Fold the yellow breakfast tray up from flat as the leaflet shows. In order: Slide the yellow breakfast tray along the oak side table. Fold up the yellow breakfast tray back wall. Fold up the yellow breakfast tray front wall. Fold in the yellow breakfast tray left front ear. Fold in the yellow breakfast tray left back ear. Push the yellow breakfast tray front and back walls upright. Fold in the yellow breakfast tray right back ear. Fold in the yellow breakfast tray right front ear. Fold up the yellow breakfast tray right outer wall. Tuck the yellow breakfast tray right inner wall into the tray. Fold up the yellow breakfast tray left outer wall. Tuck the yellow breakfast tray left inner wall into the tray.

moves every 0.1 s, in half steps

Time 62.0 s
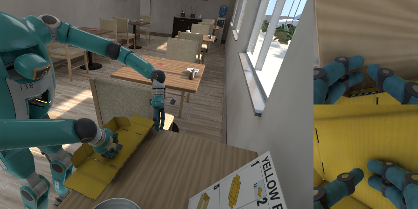C529 R465633390523579557474561425004t500489646i512510647m488510647e390564323 L507630427507586450467454417004t500511646i512490646m488490647e446562498

L446478526502498500500e493472581
Rm500516504 L443478510495506503500e489484562
L448484497487518507500
L456490487484524510500m500501500
L461498478481522514500
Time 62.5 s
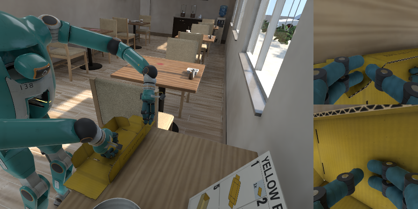C529 R465633390523579557474561425004t500489646i512510647m488510646e390564323 L493625428497581442460446426001t500508645i512490646m488490647e443559513

R492524502 L463508469478516521500t500504500
Ri500513504 L464516467477510525500t500505501
L465522460481506526500
L475518450489502527500t500505502
L488512443497500523500
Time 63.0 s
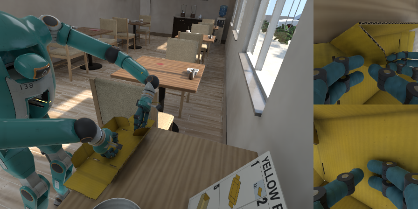C529 R465633390523579557474561425004t500489646i512510647m488510646e390564323 L484628416475568431471427438006t500513646i512490646m488490647e442569504

Rm500515505 L505512446499500515500t500501501
L516514460502500508500t500498500
L512508479i500501500
L502498498504500499500
L488480511511496496500
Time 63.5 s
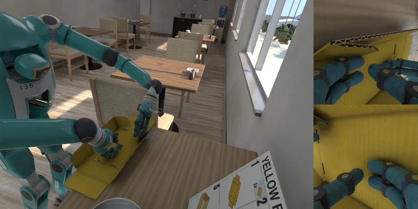C529 R465633390523579557474561425004t500489646i512510647m488510647e390564323 L485629410472569433475427436004t500511646i512490646m488490647e443569491

L477462517519492492500
L470450514521486493500
L469444509520480496500
L470440504518478496500
L474444501516480497500
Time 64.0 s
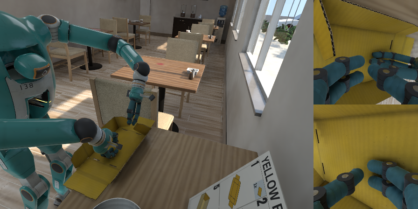C529 R465633390523579557474561425004t500489646i512510647m488510647e390564323 L477614413488581443482442421004t500511646i512490646m488490647e445555508

L484468501510488500500
L496490501504496501500
Ri500512503
hold
hold
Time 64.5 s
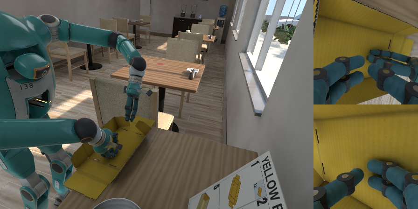C529 R465633390523579557474561425004t500489646i512510647m488510647e390564323 L476611413490583445485444418004t500511646i512491646m488490647e446550510

hold
L498502498501484506500t500504500i500496500m500496500
L491502498505470513500t500512500i500487500m500488500
L491502496505466515500t500520499i500480500m500480500
L491502496507466515500t500524499i500476500m500477500
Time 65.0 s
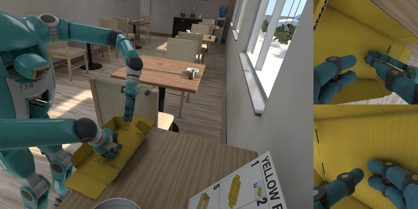C529 R465633390523579557474561425004t500489646i512510646m488510647e390564323 L474612413494584446508447416032t500526646i512476647m488477647e446548511

Ri500512504 L491502496507464515500t500526500i500473500m500473500e504478499
L491502498505464515500t500527500i500472500m500471500e504478499
L491502498505466513500t500527500i500471500m500472500
L491502498507466513500t500528499i500472499m500471499
L491502496505466515500t500519500i500484500m500484500
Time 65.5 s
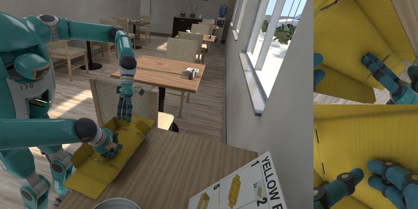C529 R465633390523579557474561425004t500489646i512510647m488510647e390564323 L471612412501587450542454421118t500568646i512434647m488434647e447543510

L491502496505464515500i500489499m500489499
L491502496505464515500t500504500i500495500m500495500
L491502498505466515500
L491504498507466515500i500499500m500499500
L493502497507466515500
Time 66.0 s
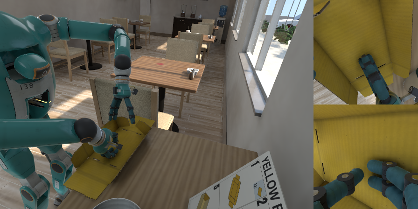C529 R465633390523579557474561425004t500489646i512510647m488510647e390564323 L469612411505590456571466439126t500575646i512426647m488426647e448541508

L493502495505466515500
L491504496505466515500
L491502498507464515500
L493502497507468513500
L496502499504480507500
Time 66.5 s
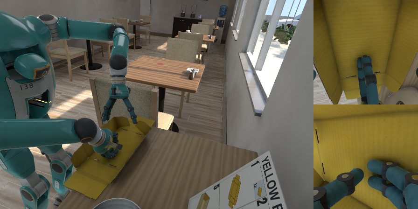C529 R465633390523579557474561425004t500489646i512510647m488510647e390564323 L466612411506592462590479463126t500575646i512426647m488426647e448540504

hold
L502502500
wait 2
Lt500504498i500495498m500495498
Lt500513491i500486492m500485492
Lt500522484i500477486m500477486
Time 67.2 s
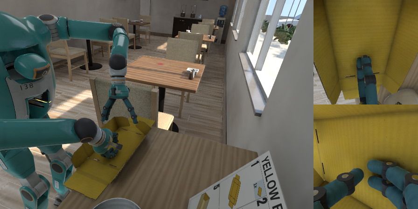C529 R465633390523579557474561425004t500489646i512510647m488510647e390564323 L466612411507592463591479464126t500577645i512424646m488424646e448540504

Lt500523482i500477484m500477484
Lt500515487i500484488m500484488
Rm500516505
Lt500502498
Ri500511504 Li500497498
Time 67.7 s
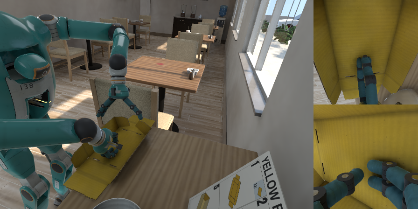C529 R465633390523579557474561425004t500489646i512510647m488510647e390564323 L466612411507592463591479464126t500602626i512400630m488398629e448540504

L502506500
L505528503500500498500
L507552505497500495500
L509560502
L510552498
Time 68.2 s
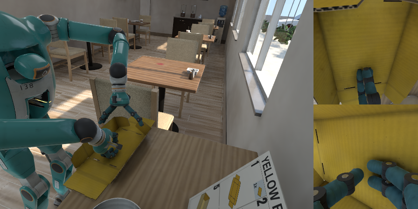C529 R465633390523579557474561425004t500489646i512510647m488510647e390564323 L467623411509592461590476464126t500602626i512398628m488398629e448545504

L517528494
L527504490e503498483
L532492489
L532496489500500502500
L519510492504500511500
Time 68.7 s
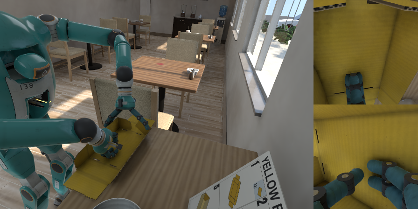C529 R465633390523579557474561425004t500489646i512510647m488510647e390564323 L474624409507592462591478464126t500602626i512397628m488398629e448547500

L508522498511500522500
Ri500511503 L504528499512500528500
L502528498510500529500i500501501
L500518500506500517500
L502508500
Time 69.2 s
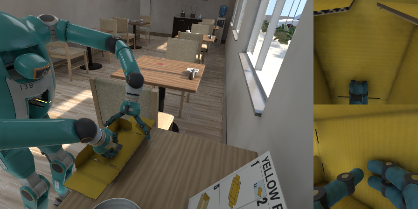C529 R465633390523579557474561425004t500489646i512510647m488510647e390564323 L474629409487595470593501463126t500602626i512397628m488398629e448552490

Ri500512503
Li500502502
L502502500t500496503i500502501m500505503
L500500502t500488510i500502501m500513508
Rm500517505 L498498502t500488510i500501501m500513509
L497496505t500502498m500512508
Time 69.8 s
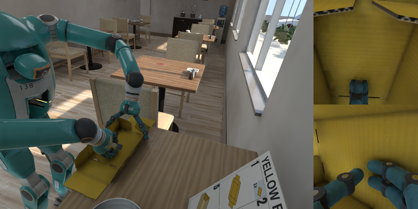C529 R465633390523579557474561425004t500489646i512510646m488510647e390564323 L473628409488595470593500463126t500594633i512398629m488408636e448551491

L497496505t500499500i500503503m500500499
L497496505t500493504i500509507m500503501
L497494503t500483510i500514509m500509504
L497494503t500484509i500513508m500513506
L497496505t500486507i500513506m500515506
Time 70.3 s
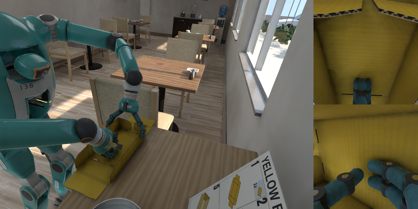C529 R465633390523579557474561425004t500489646i512510646m488510647e390564323 L472627410488595470593500463126t500585638i512410637m488416639e449550493

Lt500487507i500514506m500516507
Li500511504
Lt500485507i500515506m500519508
Li500514506m500520508
Ri500511504 Lt500485506i500514506m500521508
Lt500486506i500514506m500517507
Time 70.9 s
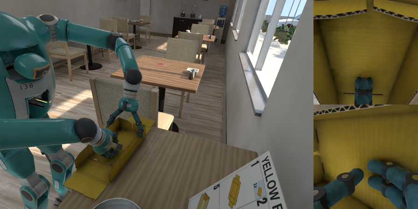C529 R465633390523579557474561425004t500489646i512510647m488510647e390564323 L471626411488595470593500463126t500578642i512422643m488423644e449549494

Lt500490505i500510505m500513506
Rm500517504 Lt500485506i500516506m500521507
R492522502 Lt500482507i500520507m500525508
R492506502 Lt500484506i500518507m500523507
R492488502i500510503 Lt500486505i500516506m500517506
R496474499 Lt500487506i500515506m500515506
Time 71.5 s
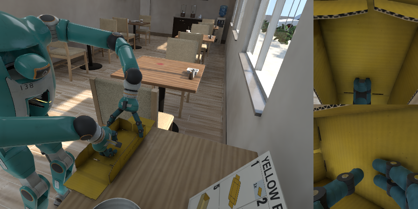C529 R464631391522579556474561425014t500489646i512518650m488521650e390563322 L472626411488594469593500463126t500580642i512423644m488423645e449549494

R499466496i500501500m500508502 L504506497t500488505i500514505m500513505
R498474492500498502500i500493498m500493499 L494506493500496500500t500489505i500512505m500512505
R495494487500496502500i500491497m500487497 L487508488500494500500t500490504i500507503m500509503
R492504483500494502500m500487496 L485508487500492500500t500492504i500504502m500507503
R492504483500494502500m500491497 L485508487500492500500t500493504i500502502m500506503
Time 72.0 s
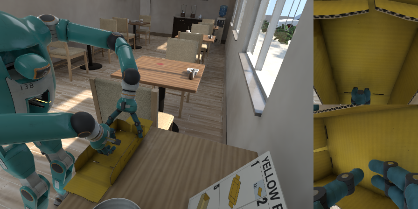C529 R463626388520580557475560424006t500489645i512511647m488513648e388560320 L470626409489595469595500468126t500582642i512422644m488423645e449549493

R498502490500498502500 L488508490t500493503i500501501m500505502
R499502496 L493508495500498500500t500494503i500502501
Ri500499500 Lm500505502
L498508500i500502501
Lm500504502
Li500503501m500505502
R500506500
hold
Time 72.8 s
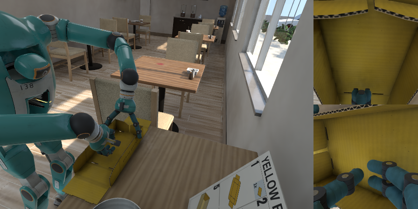C529 R463626387519580557475560424004t500489646i512510647m488510647e388560320 L469626408490594469595500469126t500582642i512420643m488422645e449549493

Lt500493503i500505502m500509503
Lt500491504i500507503m500510504
Lt500490504i500508503m500511504
Lt500489505i500511505m500513505
R501490487503500497500 Lt500488505i500511505
R506468468513500493500 Li500512505m500514505
R507452454520500490500 Lt500489505i500511504m500510504
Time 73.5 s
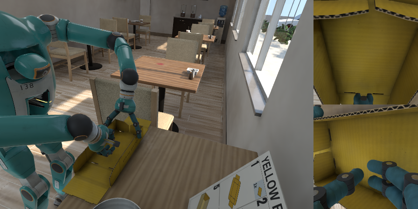C529 R463624385520578559476562426004t500489646i512510647m488510647e386560317 L469626408490594469595500469126t500581642i512422644m488424645e449549493

R504448450524500489500 Lt500490504i500508503m500508503
R504456444514502489500 Lt500491504i500506502m500507503
R507474435492508491500 Lt500492504i500504502m500506503
R506486431476514493500 Li500503501m500505502
R507490429472514494500 Lt500493503i500502501
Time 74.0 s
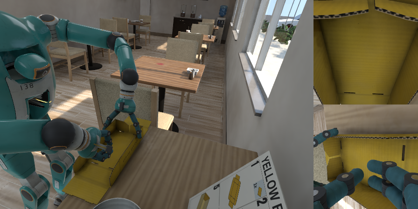C529 R465613369530572563480569430004t500489646i512510647m488510647e377556309 L469626408490594469595500469126t500582642i512422644m488423645e449549493

R519494435477512497500 Lt500494503i500502501m500505502
R544496448485508497500 Li500502501
R565500460491504498500 Lt500493503i500504502m500508503
R579500469 Lt500492504i500506503m500509504
R569524479 Lt500491504i500507503
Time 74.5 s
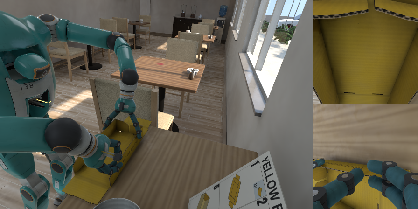C529 R478612353537579548476558422004t500489646i512510647m488510647e384553314 L469626408490594469595500469126t500582642i512421644m488423645e449549493

R539568490500500500500 Lt500491504i500508504m500510504
R509582496 Li500507503m500508503
R488560502 Lt500492504i500506503m500507503
R467530507498504500500 Li500505502m500506502
R440514509493508504500e453478453 Lt500493504i500504502
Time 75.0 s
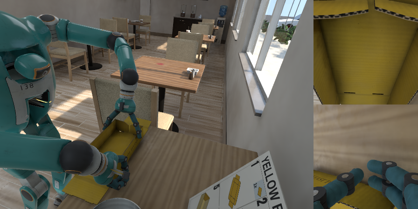C529 R480627352537580548475558422004t500489646i512510647m488510647e386561318 L469626408490594469595500469126t500582642i512421644m488423645e449549493

R431504513 Lt500493503i500503501m500505502
R436502526504496499500 Lt500494503
R449506537514486497500 Li500503501m500504502
R466504544522478495500 Lt500493503i500505502m500509504
R480508549528478496500 Lt500492503i500507503m500511504
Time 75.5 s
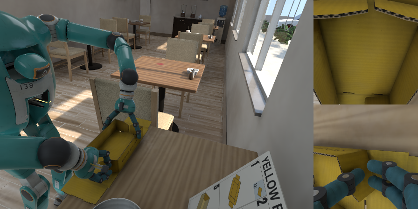C529 R466627359536578552479561423003t500490645i512510647m488510647e375561310 L469626408490594469595499468126t500582642i512420643m488421644e449549493

R490512557531486500500 Lt500491504i500508504
R502514565524492507500 L500506500500498502500t500490504i500510504m500512504
R518512568514496516500t500497501 Lt500488505i500513505m500514505
R535508558508500517500t500497501
R545504540504500511500 Li500512505
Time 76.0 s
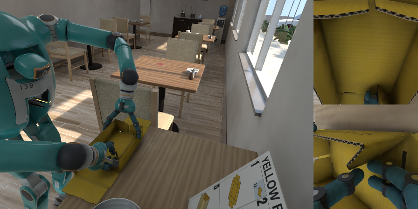C529 R467630377525567570481574436004t500489645i512510647m488510647e383570320 L469626408490594469595500469126t500581642i512423644m488424645e449549493

R538500523t500499500
R518498508t500501500
R488494490497502497500 Lt500489505i500510504m500509504
R451486472494502493500 Lt500490504i500507503m500507503
R428476452490500490500 Lt500491504i500505502m500506503
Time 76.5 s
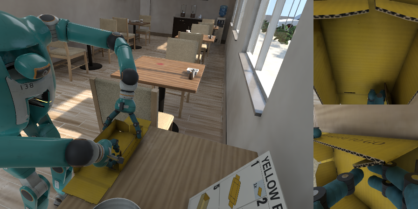C529 R467629377525568569481574435004t500489646i512510647m488510647e382569319 L469626408490594469595500469126t500582642i512422644m488423645e449549493

R426468442486500484500 Lt500493503i500504501m500505502
R430456447490498490500 Li500503501m500505502
R429446464497494507500 Lt500494503i500502501m500504502
R427444483504492518500e460448466 Lt500493503i500503502m500508503
R423452494504492518500 Lt500492504i500506503m500510504
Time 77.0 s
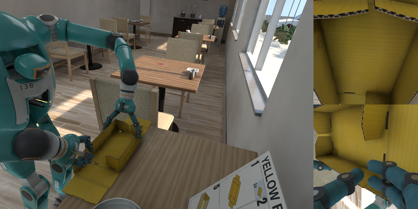C529 R447616366524571566484570430004t500489646i512510647m488510647e364556303 L469626408490594469595500469126t500581642i512420643m488422645e449549493

R416466508503494514500 Li500508504
R410484521 Lt500492504
R425522522 Li500507503m500508503
R458568515502500502500 Lm500506502
R491580504 Lt500492504i500505502m500505502
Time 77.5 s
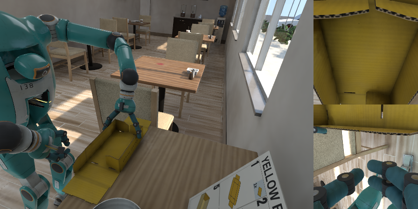C529 R427619369519572567481570431004t500489646i512510647m488510647e353553298 L469626408490594469595500469126t500582642i512422644m488423645e449549493

R516558497 Li500504502
R536532484496498501500 Lm500507503
R550512473492496502500 Lm500506502
R560502475496498501500 Lt500493503i500505502m500505502
R565500486504502499500 Li500504502
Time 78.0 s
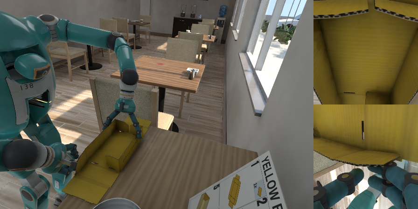C529 R437627365517573566482568429004t500489646i512510647m488510647e361560302 L469626408490594469595500469126t500582642i512421644m488422645e449549493

R564502505511508496500 Lm500506503
R558504523513512495500 Lt500492504i500507503m500509504
R551510538509510496500e534522526 Lt500491505i500509504
R546516545t500498501 Lt500491504m500508503
R538516555t500495502 Lt500491504i500506502m500505502
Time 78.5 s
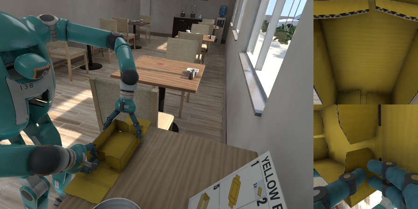C529 R451628370523567571479574436001t500492644i512510647m488510647e371566309 L469626408490594469595500470126t500583642i512422644m488423645e449549493

R523512561 Lt500492503i500503501m500504501
R507504560t500497501 Lt500493503i500502501m500503501
R488500550 Li500503502m500506503
R482500532t500501500 Lt500491504i500507503m500509503
R489500515 Lt500490505i500510504m500510504
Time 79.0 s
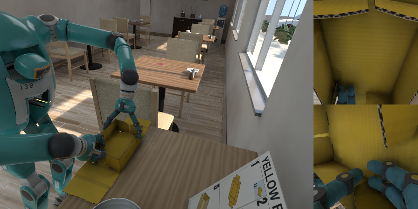C529 R453630385523567570479574436005t500488646i512510647m488510647e376568313 L469626408490594469595500469126t500582642i512420644m488422645e449549493

Lt500491504i500508503m500506502
R500500500 Lm500508503
hold
R503498495493502504500t500492500i500508500m500508500 Lt500496502i500504502m500504502
R510492488479508508500t500484500i500516500m500518500 Lt500501500i500500501m500501500
R512488479472514512500t500478500i500521500m500529499 Lt500502499i500499499m500499499
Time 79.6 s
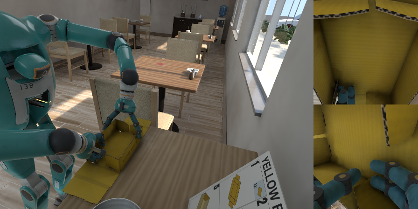C529 R454629385523573565475569432017t500482646i512516647m488516647e378563313 L469626408490594469595500469126t500583641i512421644m488422645e449549493

R507488474472518512500i500517500m500527498 Lt500502498i500498498m500497498
R500488469478524511500m500520497 Lt500503498i500497498m500496498
R495486464484530510500m500508499 Lt500503498i500495497m500494497
R492486463486534509500m500495501
R492486461488534509500m500491502 Li500497498
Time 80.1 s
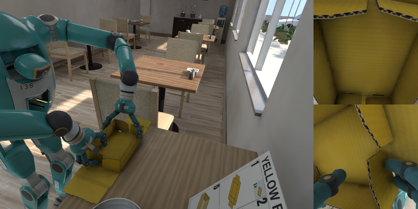C529 R454626376528585545455553428055t500466646i512533647m488543645e380549310 L469627408489594469595500469126t500587638i512416641m488417642e449549493

R488490464489534506500 Lt500499500m500499499
R482494471493536504500m500495501 Li500499499
R477496478497536503500e481480486 Lt500498501i500501500
R472500483500538500500 Lt500498501i500501501
R468502486502538498500 Li500502501m500503501
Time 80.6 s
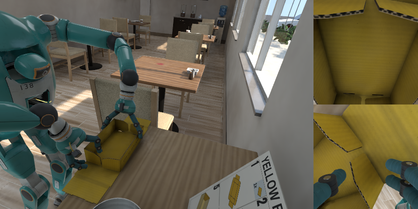C529 R448624368538588528429547448051t500466646i512533647m488533647e375543306 L469627408490594469595500469126t500587638i512414639m488415640e449549493

R467504487503538495500 Lt500495503i500505503m500506503
R468506486503538495500 Lt500491504i500509504m500509504
R469510490503536495500 Lt500490505m500508504
R470514494503536493500 Lt500493504
R471518496502538491500 Lt500498502i500501501m500503502
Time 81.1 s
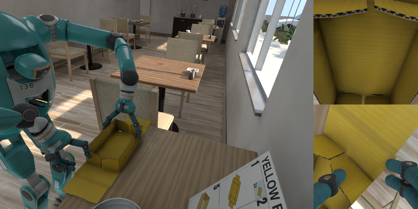C529 R440626364550585515418552476050t500466646i512533647m488533647e366550302 L469626408489594469595500469126t500580642i512420642m488421643e449549493

R479532496500530492500 Lt500500501m500502501
R491558496501516494500e493550508
R517556492
R548528484500502500500 Lt500499500
R552504483 Lt500499500i500501501m500502501
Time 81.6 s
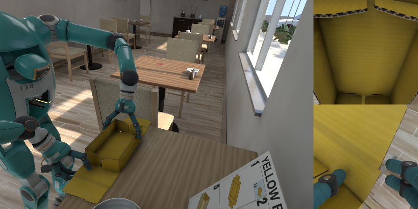C529 R442637362555583507418556489050t500466646i512533647m488533647e365560304 L469626408490594469595500469126t500582642i512419642m488421643e449549493

R525500493 Lm500501501
Lt500501500i500501501
hold
Li500501500
hold
hold
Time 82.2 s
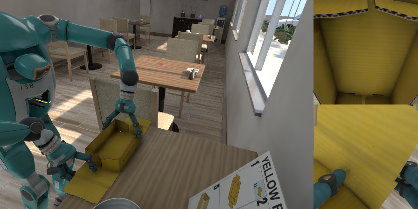C529 R445637361555583507418556489050t500466646i512533647m488533647e367560305 L469627408489594469595500469126t500584641i512419642m488421643e449549493

R500500500
hold
Lm500501500
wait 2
R495468487503506497500 Lt500494503i500503502m500503502
R492436473507512494500e471458478 Lt500487506i500508504m500509504
R494424473508518490500e466456476 Lt500479508i500515506m500516506
R502422481512522487500e472466483 Lt500478507i500517506m500518506
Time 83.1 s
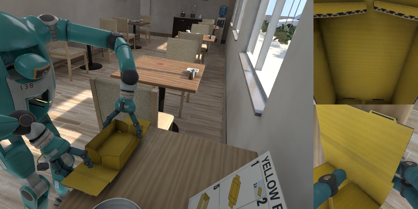C529 R444625357560580506420560498052t500466646i512533647m488535647e362553301 L469625408490594468595500469126t500581642i512420643m488421644e449549493

R515424493512522489500 Lt500479507m500518506
R528424506510520490500m500495499 Lt500479507m500518506
R538436525508516490500m500492499
R547450539507512492500m500490499
R546470552m500491499
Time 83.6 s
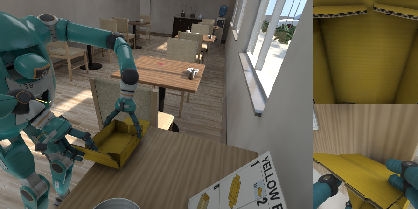C529 R450609359567574502427566516053t500466646i512533647m488537647e365551302 L469625407490594468595500470126t500580642i512422643m488423644e449549493

R544486554502502498500m500490498e560514532
R529516531t500502499i500499499m500495499e535518521 Lt500480507i500512505m500515505
R513544501500498500500t500505499i500496499e506522509 Lt500486506i500507503m500509504
R507550496495488507500t500508499i500494499m500492500 Lt500490505i500503502m500505503
R508542498488480511500t500509498i500493499m500489499 Lt500493503i500501501m500503501
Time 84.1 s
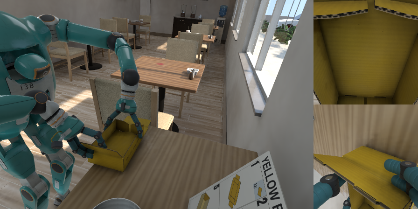C529 R456614366566575503425565512048t500470645i512530646m488541646e373555306 L470627408490595469596501471126t500582641i512422643m488423645e449549493

R505530505484476512500t500505499i500496500m500491500 Lt500492504m500504502
R502518510482474510500t500504500i500496500m500493500 Lt500487506i500507503m500508503
R502512512481472506500t500497501i500503501m500497501 Lt500485506i500509504m500510504
R502512512481470506500t500495501 Lt500485506i500510504m500511504
R502510512479472507500t500501500i500499500 Lt500484506i500511504m500512504
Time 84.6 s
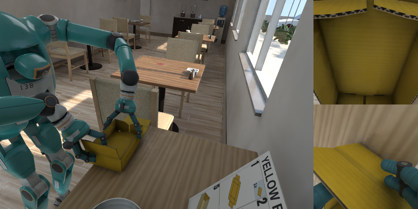C529 R457618368559581505421558480040t500472645i512528646m488531646e378551309 L469627408490595469595501470126t500580642i512421643m488422644e449549493

R502506512479472507500t500496500i500503500e525478513 Lt500482506i500513505m500515505
R502508512481472506500t500494500i500505500m500502500e525478513 Lt500480507i500514505m500516505
R502508512481472506500 Lt500480507m500517505
R502508510481472506500 Lt500480507i500514506
R502506510481472506500
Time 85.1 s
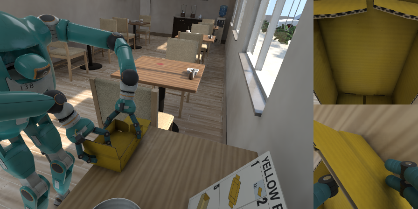C529 R458620371553585504428547449050t500466645i512532646m488534646e384547312 L469627408489595469595501469126t500579642i512422643m488423644e449549493

R500508510481472506500
R498510511481472506500
R498510511481472506500t500500501m500500501 Lt500482506i500514505m500515505
R498510509478472505500
R498512509478472505500 Lt500484506i500512505m500514505
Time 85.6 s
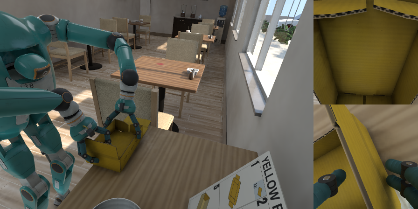C529 R458622373548588500443531424051t500466646i512533646m488534647e389544317 L469627408489595469595501469126t500579642i512421643m488423644e449549493

R496512509481472506500m500499500e521484520
R496510509481472506500m500498500
R498510511481472506500
R498512509481474506500m500498499 Lt500485506m500513505
R498510509481474506500
